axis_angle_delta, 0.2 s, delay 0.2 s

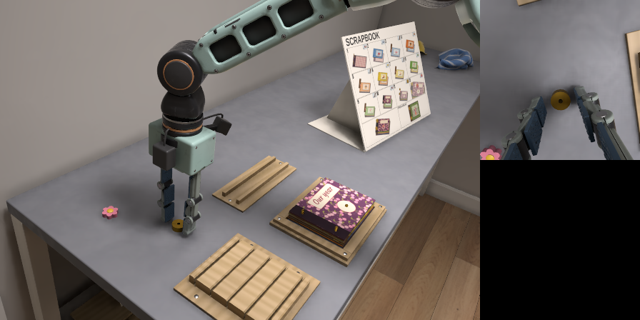R 612 168 28, 0 0 -100, -100 -2 0, 40. Camera 223 599 519, 45 -72 -53, -80 -59 11

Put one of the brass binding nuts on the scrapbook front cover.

position: 0.0 0.0 -0.6; rotation: 0.23 -0.97 0.04 0.2; gripper: 0.0
